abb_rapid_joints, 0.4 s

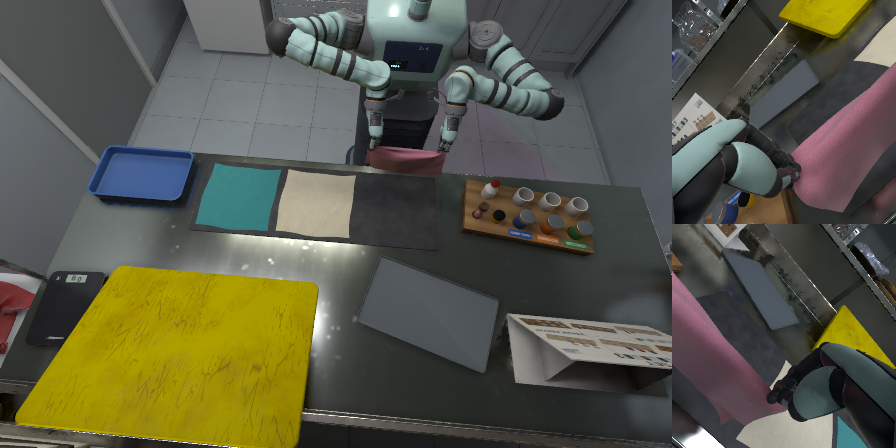R joints 116 64 -93 132 -138 89 -107, 440 -108 181, 0 0 -100, 100 0 0, 0, tips 10 44 99, 17 35 102, 3 50 104. L joints 81 54 -52 132 104 -128 132, 439 104 182, 1 0 -100, -100 0 -1, 0, tips 15 -38 102, 19 -42 105, 4 -35 104. Torso joints 228. Base. Camera 1160 -190 1055, -44 -2 -90, -8 100 1
T_ROB_R: MoveAbsJ [116.1,64.1,-93.0,132.4,-137.9,88.5,-107.0], vmax, fine, tool0;
T_ROB_R: g_MoveTo 0.0;
T_ROB_R: Set_thumb [10.3,44.0,99.3];
T_ROB_R: Set_index [17.0,34.9,102.4];
T_ROB_R: Set_middle [2.6,49.7,104.0];
T_ROB_L: MoveAbsJ [81.0,54.0,-52.1,131.6,104.3,-128.3,131.6], vmax, fine, tool0;
T_ROB_L: g_MoveTo 0.0;
T_ROB_L: Set_thumb [14.5,-37.8,102.5];
T_ROB_L: Set_index [18.5,-41.6,105.4];
T_ROB_L: Set_middle [3.9,-35.3,103.9];
Set_torso [227.6];
Set_base [0.0,0.0,0.0];

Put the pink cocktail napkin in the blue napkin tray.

T_ROB_R: MoveAbsJ [116.0,64.6,-93.0,132.6,-138.0,88.3,-107.1], vmax, fine, tool0;
T_ROB_R: Set_thumb [16.4,61.6,88.6];
T_ROB_R: Set_index [15.5,21.7,94.1];
T_ROB_R: Set_middle [3.8,42.0,100.3];
T_ROB_L: MoveAbsJ [81.4,53.7,-52.4,131.5,104.4,-128.5,132.0], vmax, fine, tool0;
T_ROB_L: Set_thumb [17.3,-63.9,87.2];
T_ROB_L: Set_index [14.4,-17.9,92.5];
T_ROB_L: Set_middle [4.5,-27.1,98.4];
Set_base [-1.1,-15.8,0.0];
